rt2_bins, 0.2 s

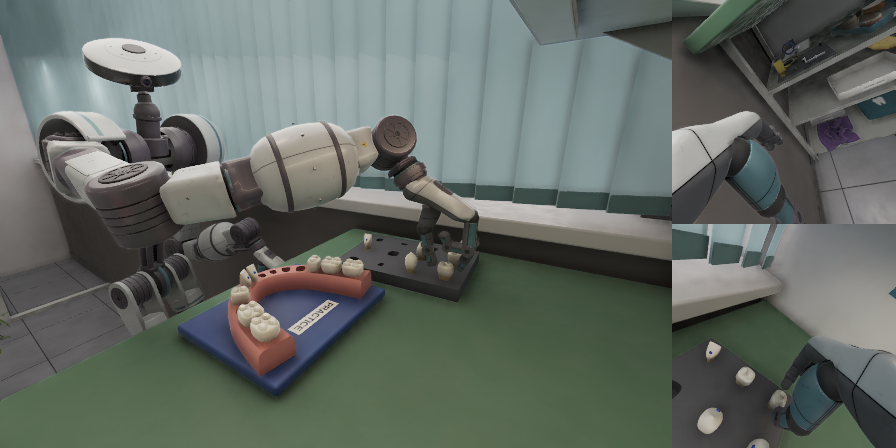R 935 -157 1162, -1 -1 -100, 99 -15 -1, 17, tips 21 32 153, 23 84 155, 9 54 93. L 353 126 845, 0 0 -100, -100 0 0, 119, tips 21 14 152, 30 -130 154, 6 -130 154. Base. Camera 933 -763 1423, -33 89 -30, 94 34 -4

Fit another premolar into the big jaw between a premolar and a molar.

0 128 128 122 128 128 128 219 128 128 128 128 128 128 128 128 128 128 128 128 128 128 128 0 128 128 128 128 128 128 128 128 128 128 128 128
